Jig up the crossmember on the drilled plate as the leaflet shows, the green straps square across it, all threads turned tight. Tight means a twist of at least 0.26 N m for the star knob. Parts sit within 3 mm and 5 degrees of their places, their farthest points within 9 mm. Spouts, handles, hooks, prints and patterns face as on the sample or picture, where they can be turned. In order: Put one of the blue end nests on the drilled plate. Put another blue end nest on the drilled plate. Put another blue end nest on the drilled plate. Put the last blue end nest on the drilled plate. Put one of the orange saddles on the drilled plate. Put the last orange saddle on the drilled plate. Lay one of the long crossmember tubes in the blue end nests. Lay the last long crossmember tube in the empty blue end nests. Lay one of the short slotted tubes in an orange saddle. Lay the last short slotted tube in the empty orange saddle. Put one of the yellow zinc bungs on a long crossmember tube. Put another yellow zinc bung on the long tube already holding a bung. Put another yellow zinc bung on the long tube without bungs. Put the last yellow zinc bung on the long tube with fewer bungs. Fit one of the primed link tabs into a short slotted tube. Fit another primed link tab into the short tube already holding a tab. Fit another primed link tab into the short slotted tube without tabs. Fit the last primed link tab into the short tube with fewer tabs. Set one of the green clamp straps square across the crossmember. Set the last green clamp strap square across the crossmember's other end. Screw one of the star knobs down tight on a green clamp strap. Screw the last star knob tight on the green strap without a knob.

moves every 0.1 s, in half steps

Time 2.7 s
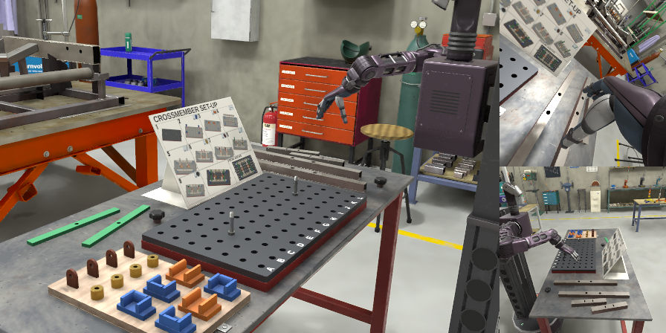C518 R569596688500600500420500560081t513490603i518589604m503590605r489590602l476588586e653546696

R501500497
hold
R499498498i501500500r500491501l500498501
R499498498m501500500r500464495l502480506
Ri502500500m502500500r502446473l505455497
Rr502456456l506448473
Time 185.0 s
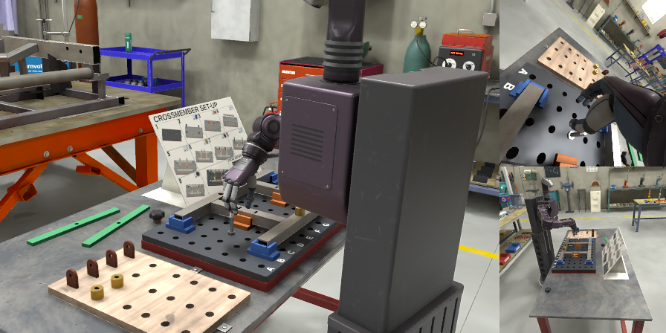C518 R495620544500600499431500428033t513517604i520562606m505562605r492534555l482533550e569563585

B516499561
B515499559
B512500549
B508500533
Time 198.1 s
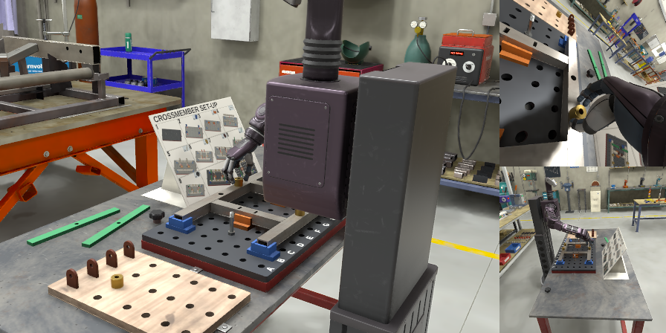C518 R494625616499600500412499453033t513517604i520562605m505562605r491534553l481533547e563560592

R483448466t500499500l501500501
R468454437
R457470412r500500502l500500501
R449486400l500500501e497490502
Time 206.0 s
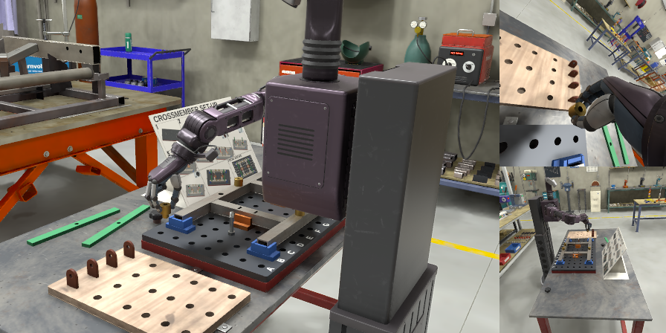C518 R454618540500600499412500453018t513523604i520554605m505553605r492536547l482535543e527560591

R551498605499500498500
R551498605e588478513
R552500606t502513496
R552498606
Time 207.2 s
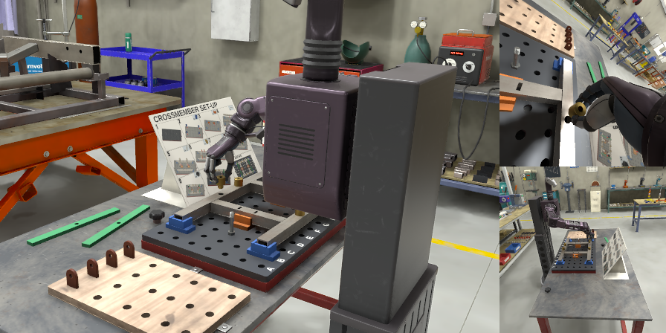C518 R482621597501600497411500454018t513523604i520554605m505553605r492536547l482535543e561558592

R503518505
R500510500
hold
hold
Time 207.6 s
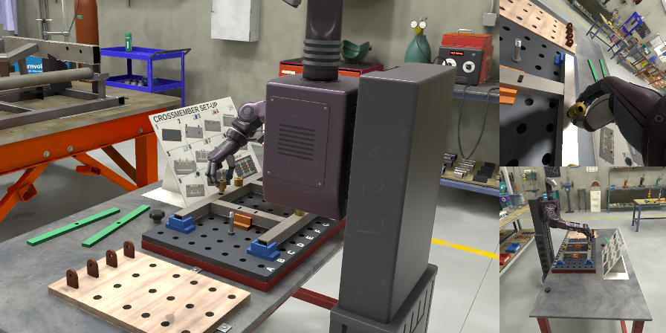C518 R482624598501600498411500454018t513523604i520554606m505553605r492536547l482535543e560559592

hold
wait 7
R498502497
R498506497
R498508497
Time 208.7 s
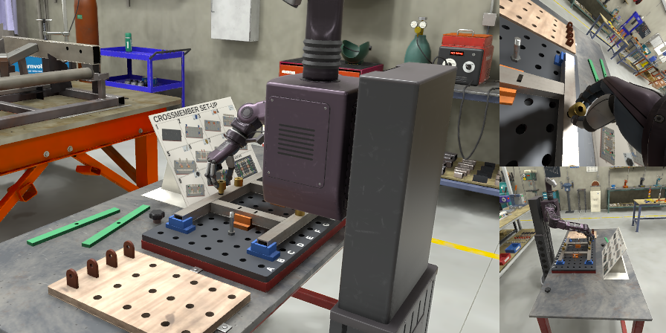C518 R482624598501600498411500454018t513523604i520554606m505553605r492536547l482535543e560560592

R501512497e494498501
R501514497
R499514498
R501512497
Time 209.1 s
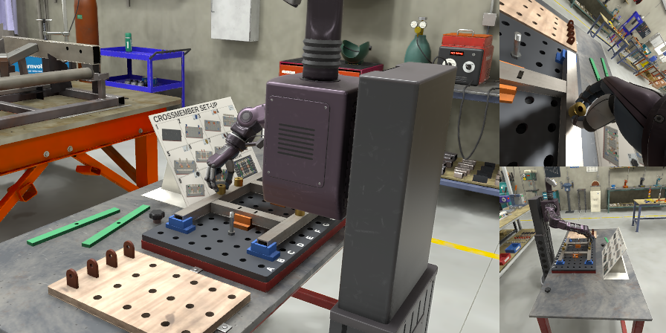C518 R482627598501600498411500454018t513523604i520554606m505553605r492536547l482535543e559560592

hold
R501502497
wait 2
Rt501510497i499494498m500496499
Rt500503499i500498499m500499499
Rt500499500i500501500m500501500
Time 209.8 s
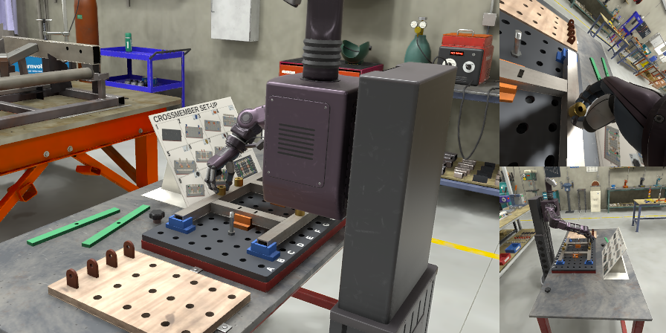C518 R482628598501600498411500454020t513521604i520555605m505553605r492536547l482535543e559560592

Rt500497500i500503500m500503500
Rt500495500i500505500m500505500
Rt500495500i500507500m500508500r500500503l500500502
Rt500498500i500504500m500506500r500499503l500499503
Rm500503500r500498506l501498505
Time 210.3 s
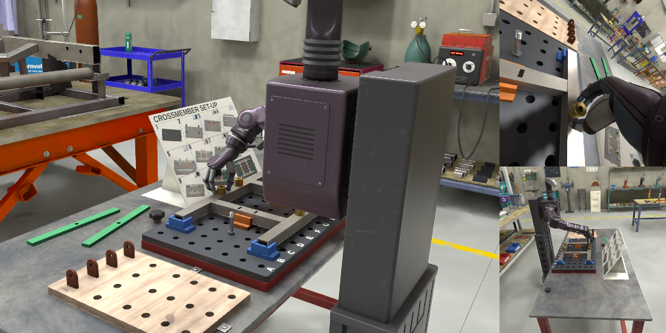C518 R482628598502600498411500454032t513517604i520561605m505561605r492535549l482535544e559560592

R499494498t500506500i500495500m500495500r500499507l501498506
R498476497500498500500t500505500m500495500
R494458490500496500500i500495500m500495500r500500503
R475458459500488500500t500501500i500496500m500496500
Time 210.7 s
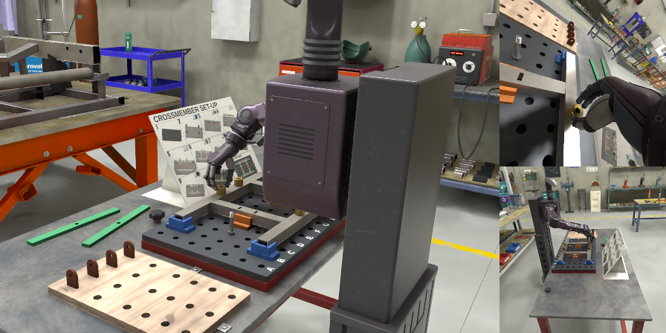C518 R482624598502600498412500453023t513521604i520557605m505556605r492534555l482533550e559559592

R451470425501480502500t500503499i499498499m500498499l500500499
R433484405501474502500t500509498i499495498m500496498r500500498l500500498
R430492400501470502500t500503500i500499500m500499500r499500500l500501500e432500505
R431498397501470502500e421500502
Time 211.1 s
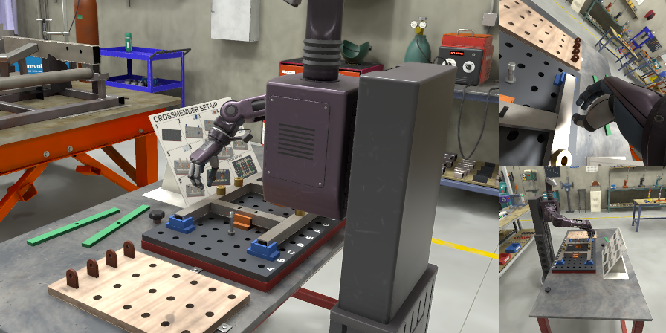C518 R470620582501600499421500439013t513527603i519552604m505553604r492534555l482533549e550559593

R432498399501472502500t500504499i500497500m500497500r500500499l500500499
R432500399501472502500t500500501i499500500m500499500r501500500l500499500
R431498397501474502500t500506499i500497499m500497499r500500499l500500499
R431500397501478502500t500497502i500502501m500502501r500500501l500500501e407506480
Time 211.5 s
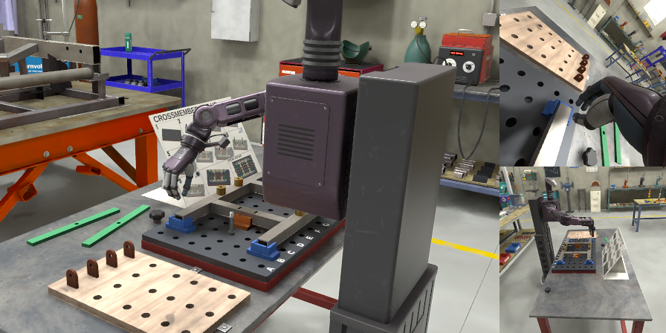C518 R458620564501600499433500426012t513528604i519552605m505551604r492534555l482533549e533560592

R431498397501480502500t500497501e406502474
R432498399501482502500e407500468
R434498398500486500500e410504462
R432498399500490500500e407504452
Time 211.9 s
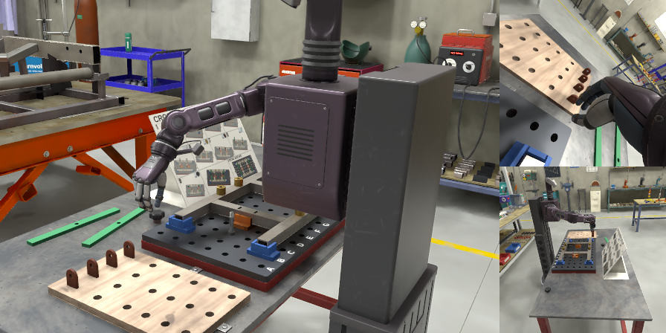C518 R443620542500600500444500417016t513525605i520553606m505553605r492534555l482533550e514561586

R432498399501492502500e409502446
R432500399e416502441
R434500398499498503500e419506435
R432500399e422502428
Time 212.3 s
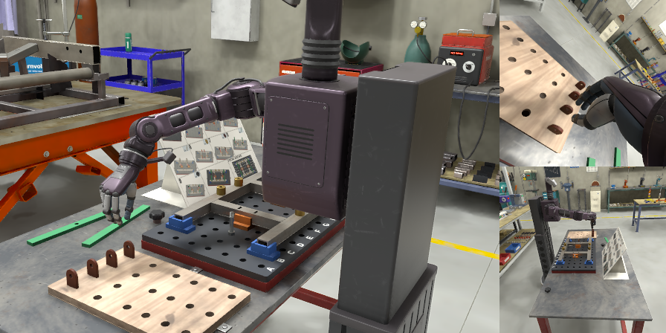C518 R429620522500600500447500415016t513525605i520553606m505553605r492534555l482533550e496561574

R432500399
R434508402500500500500
R438518404
R450534423
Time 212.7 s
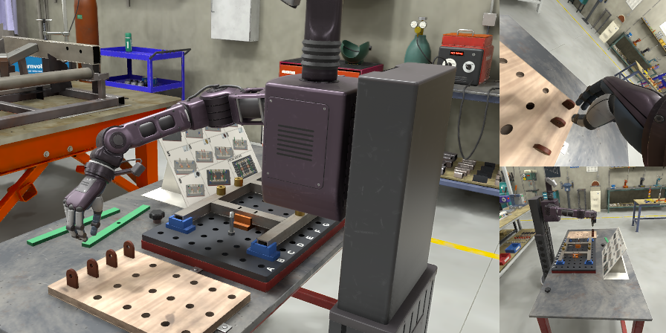C518 R416622503501600500447500415016t513525605i520553606m505553605r492534555l482533550e482564557

R465544444
R481544469e489542455
R493536488e501540476
R499522498e506532491
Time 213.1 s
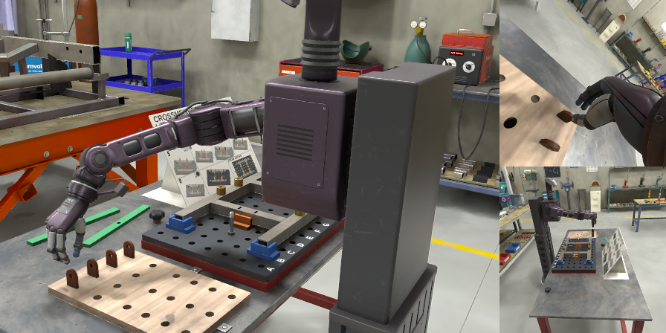C518 R411630496500600500447500415016t513525605i520553606m505553605r492534555l482533550e478572546

R502512499e505520497
R502504499
hold
hold
hold
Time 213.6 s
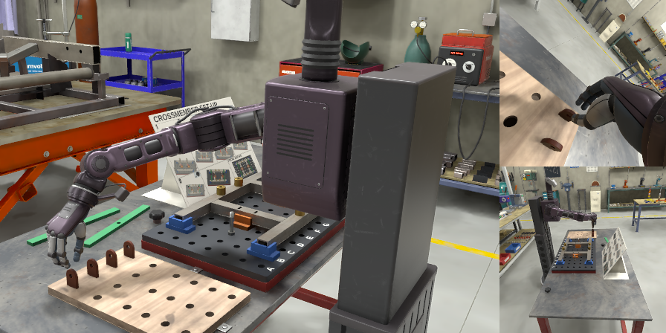C518 R411632496500600500447500415016t513525605i520553606m505553605r492534555l482533550e479574546

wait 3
R502500499
hold
hold
R503516498
R503532498500502500500
R502538496
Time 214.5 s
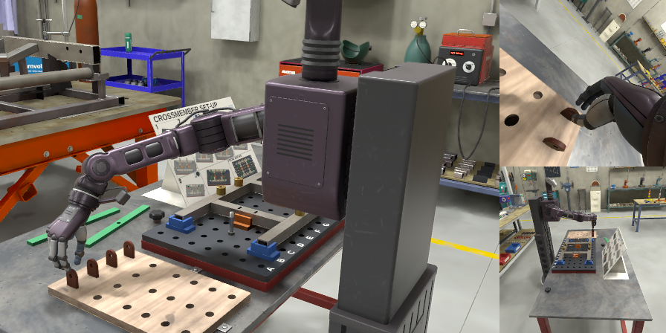C518 R411635496500600500447500415016t513525605i520553606m505553605r492534555l482533550e479576545

R501534497t500506500i500494500m500495500
R501522497
Rt500506500i500493500m500494500
R502502499t500506500i500493500m500494500
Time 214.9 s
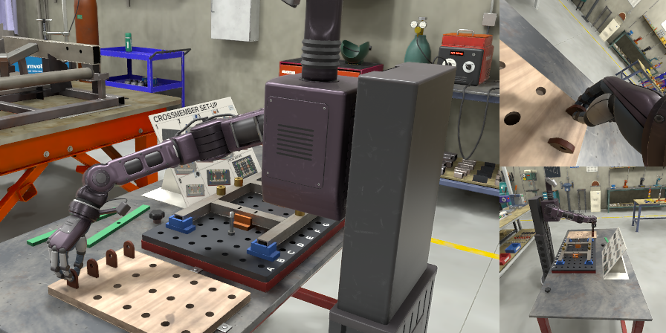C518 R411640496500600500447500416006t513530605i520548606m505548606r492534555l482533550e480579543

Rt500506500i500494500m500494500
Rt500503499i500497499m500499499
Rt501508497i499495498m500498498r500500499l501500499
Rt502514494i498494497m500496497r500500497l501500498
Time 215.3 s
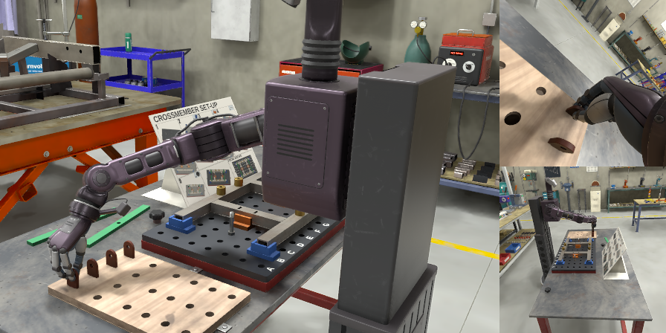C518 R411640496500600500446500416003t513531605i520545606m505547606r492534555l482533550e480579543

R500498500t502516494i498492497m499493497
R502490499l501500498
R502482499t502514495r500500498l501500498
R502470499r500500498
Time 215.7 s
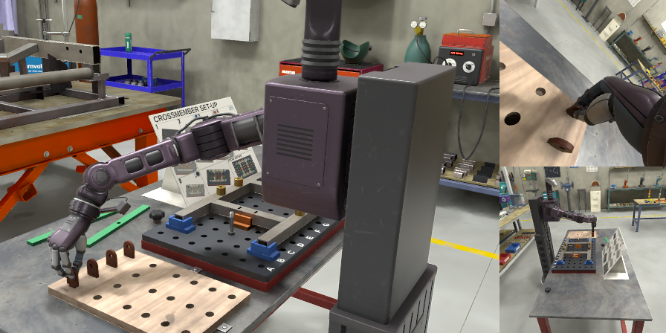C518 R411638496500600500446500416001t513532605i520546606m505546606r492534552l483533547e480578544

R501462497
R501458497r500500498l500500498
R501462497
R502474499
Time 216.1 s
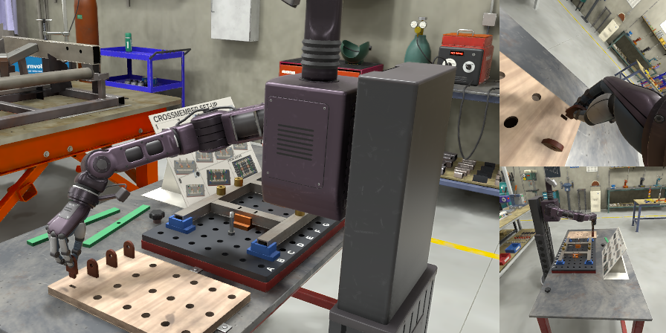C518 R411631496500600500447500416001t513532605i520545606m505546606r492533550l483533545e479574546

Rr500501498l500501498
hold
hold
R502476499
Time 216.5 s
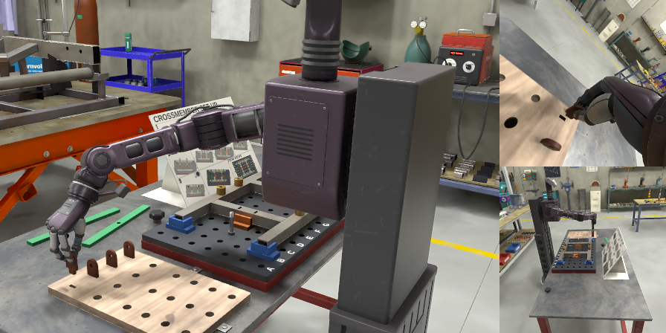C518 R411630496500600500446500416001t513532605i520545606m505546606r492534548l482534543e479574547

R502450503503502501500i498492496r499501499l500501499e496462517
R503420517501506502500
R507404533500512500500
R510408562500522500500
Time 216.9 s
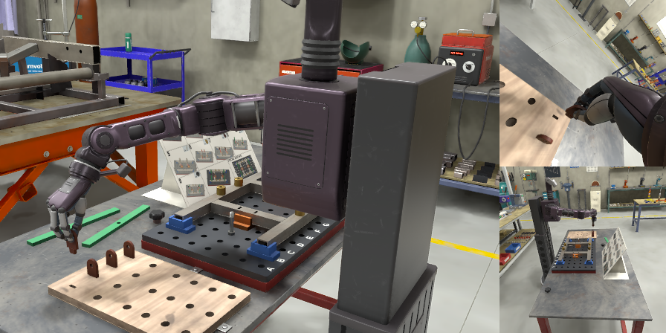C518 R411616499499600500443500418001t513532605i520545605m505546606r491535547l482535543e480565553

R512426587500528500500
R515454606500534500500e546462573
R514476614500538500500e553472570
R516492620500540500500e555480565
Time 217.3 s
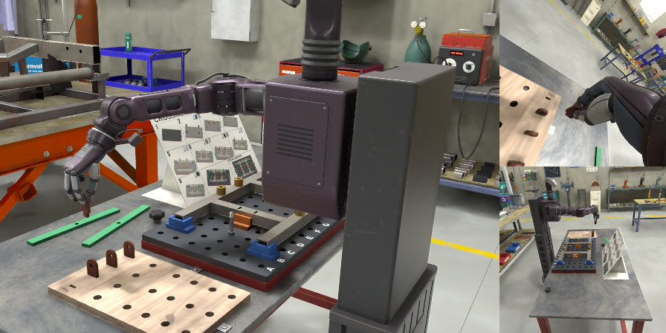C518 R414606519499600501426500432001t513532605i520545605m505546606r491535547l482535543e488557567

R516498620500540500500
R520500619501542502500
R524500614501542502500
R533498614501542502500
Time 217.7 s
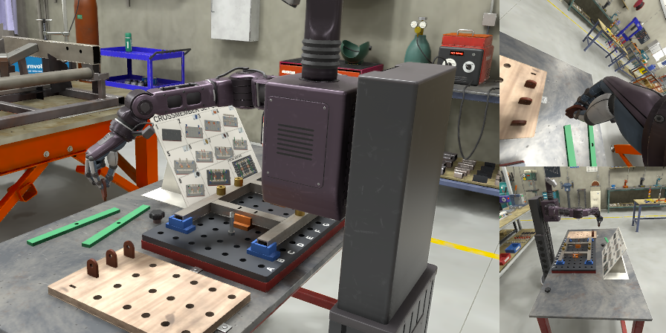C518 R418606543499600501410499456001t513532605i520545605m505546606r491535547l482535543e500555578

R542498606500542500500e565490544
R555498600500542500500e575484545
R564498592500542500500
R575500585501542502500
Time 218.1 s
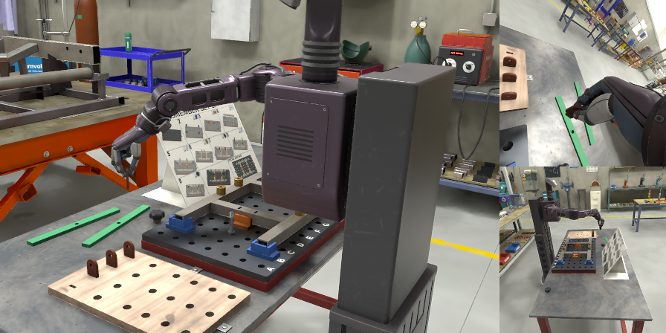C518 R428606564498600501401498483001t513532605i520545605m505546606r491535547l482535543e515553587

R584498577501542502500
R596500570500542500500
R603498563500542500500
R606498556500540500500
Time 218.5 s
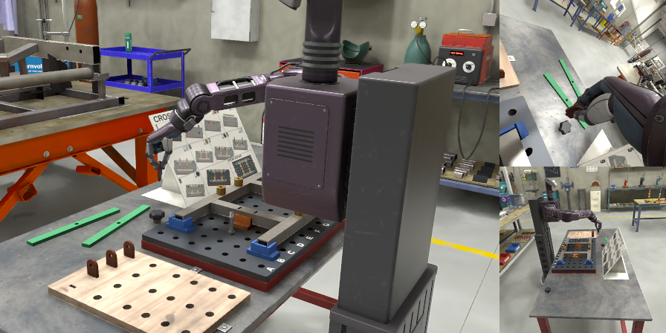C518 R446606579497600501401497512001t513532605i520545605m505546606r491535547l482535543e535553593

R608500553500540500500e609498508
R608502553500540500500e609498500
R607502551500540500500e605496494
R599508549500538500500
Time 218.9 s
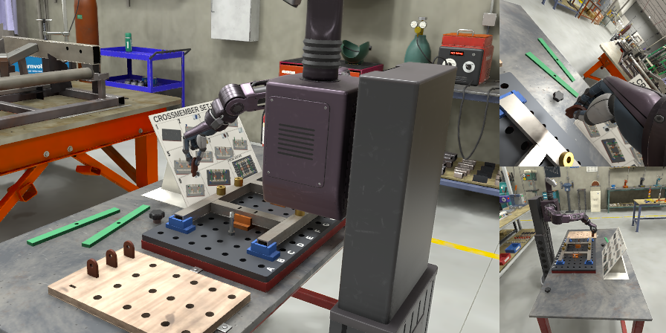C518 R467606590497600502408496539001t513532605i520545605m505546606r491535547l482535543e556553593

R586514543500532500500
R561526530500522500500
R537532517500512500500
R515522505500506500500i498492497m500493496r500501499
